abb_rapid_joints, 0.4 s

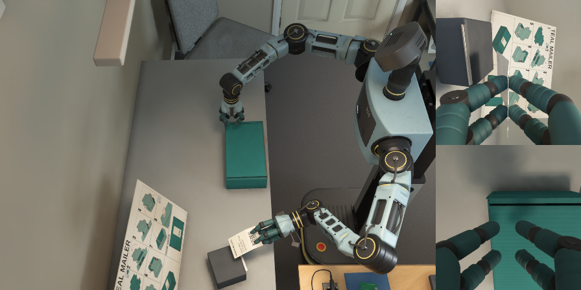R joints 89 28 -103 67 95 -77 -143, 576 -173 948, 0 1 -100, -100 -3 0, 15, tips 18 -16 131, 19 15 131, -19 15 131, -19 -16 131. L joints 72 72 -121 125 -29 -78 -58, 491 346 959, 92 31 -24, 22 8 97, 0, tips 19 6 131, 19 -7 131, -19 -7 130, -19 7 131. Torso joints 753. Base. Camera 549 916 2409, 5 -55 -83, -100 -2 -5
T_ROB_R: MoveAbsJ [89.4,28.0,-103.1,67.4,94.9,-77.0,-142.7], vmax, fine, tool0;
T_ROB_R: g_MoveTo 15.3;
T_ROB_R: Set_thumb [18.1,-16.4,130.6];
T_ROB_R: Set_index [18.6,15.1,130.9];
T_ROB_R: Set_middle [-18.6,15.4,131.2];
T_ROB_R: Set_ring [-18.6,-15.9,130.7];
T_ROB_L: MoveAbsJ [72.2,72.3,-121.4,125.1,-28.8,-78.2,-57.7], vmax, fine, tool0;
T_ROB_L: g_MoveTo 0.0;
T_ROB_L: Set_thumb [18.6,6.5,130.9];
T_ROB_L: Set_index [18.6,-6.8,130.6];
T_ROB_L: Set_middle [-18.6,-6.9,130.5];
T_ROB_L: Set_ring [-18.6,6.8,130.6];
Set_torso [753.4];
Set_base [0.0,0.0,0.0];

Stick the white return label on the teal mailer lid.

T_ROB_R: MoveAbsJ [89.4,28.1,-103.1,67.6,94.9,-77.0,-142.7], vmax, fine, tool0;
T_ROB_R: g_MoveTo 4.4;
T_ROB_R: Set_thumb [18.1,-11.1,130.6];
T_ROB_R: Set_index [18.6,9.2,130.4];
T_ROB_R: Set_middle [-18.6,9.3,130.7];
T_ROB_R: Set_ring [-18.6,-10.8,130.7];
T_ROB_L: MoveAbsJ [68.2,51.0,-117.0,125.3,-23.3,-93.7,-63.5], vmax, fine, tool0;
T_ROB_L: Set_thumb [18.6,4.6,129.6];
T_ROB_L: Set_index [18.6,-2.8,128.8];
T_ROB_L: Set_middle [-18.6,-3.7,128.6];
T_ROB_L: Set_ring [-18.6,3.6,129.4];
Set_base [0.0,0.1,0.0];
